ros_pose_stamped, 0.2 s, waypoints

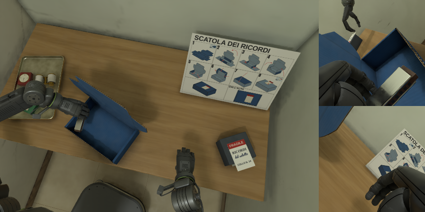R 492 -253 914, 19 7 -98, 92 34 21, 26, tips 12 20 105, 18 58 105, 3 59 105, -11 59 102, -23 61 92. L 484 189 899, 12 -12 -99, -9 99 -13, 21, tips 13 -21 104, 18 -55 105, 3 -54 105, -11 -53 102, -23 -50 92. Base. Camera 384 -226 1769, 30 15 -94, 43 -90 -1
right_pose: {position: {x: 0.4925, y: -0.2529, z: 0.9136}, orientation: {x: 0.570, y: 0.815, z: 0.085, w: 0.059}}
right_gripper: {position: 0.0258}
right_thumb: {thumb_x: 0.0124, thumb_y: 0.0201, thumb_z: 0.1047}
right_index: {index_x: 0.0181, index_y: 0.0585, index_z: 0.1053}
right_middle: {middle_x: 0.0035, middle_y: 0.0585, middle_z: 0.1052}
right_ring: {ring_x: -0.0107, ring_y: 0.0589, ring_z: 0.1021}
right_little: {little_x: -0.0230, little_y: 0.0605, little_z: 0.0916}
left_pose: {position: {x: 0.4843, y: 0.1885, z: 0.8989}, orientation: {x: -0.051, y: 0.995, z: -0.064, w: 0.056}}
left_gripper: {position: 0.0207}
left_thumb: {thumb_x: 0.0134, thumb_y: -0.0209, thumb_z: 0.1045}
left_index: {index_x: 0.0176, index_y: -0.0547, index_z: 0.1054}
left_middle: {middle_x: 0.0034, middle_y: -0.0536, middle_z: 0.1055}
left_ring: {ring_x: -0.0107, ring_y: -0.0526, ring_z: 0.1023}
left_little: {little_x: -0.0232, little_y: -0.0502, little_z: 0.0920}
base: {forward: 0.0000, left: 0.0000, turn_left: 0.000}

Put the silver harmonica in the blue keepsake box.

right_pose: {position: {x: 0.4924, y: -0.2530, z: 0.9135}, orientation: {x: 0.570, y: 0.815, z: 0.085, w: 0.059}}
right_gripper: {position: 0.0257}
right_thumb: {thumb_x: 0.0123, thumb_y: 0.0202, thumb_z: 0.1047}
right_middle: {middle_x: 0.0035, middle_y: 0.0592, middle_z: 0.1046}
right_ring: {ring_x: -0.0106, ring_y: 0.0596, ring_z: 0.1016}
right_little: {little_x: -0.0230, little_y: 0.0607, little_z: 0.0916}
left_pose: {position: {x: 0.4861, y: 0.1203, z: 0.8992}, orientation: {x: 0.031, y: 0.996, z: -0.066, w: 0.044}}
left_gripper: {position: 0.0062}
left_thumb: {thumb_x: 0.0129, thumb_y: -0.0420, thumb_z: 0.0976}
left_index: {index_x: 0.0168, index_y: -0.0431, index_z: 0.1023}
left_middle: {middle_x: 0.0037, middle_y: -0.0476, middle_z: 0.1034}
left_ring: {ring_x: -0.0099, ring_y: -0.0495, ring_z: 0.1013}
left_little: {little_x: -0.0233, little_y: -0.0509, little_z: 0.0920}
base: {forward: 0.0002, left: -0.0001, turn_left: 0.000}
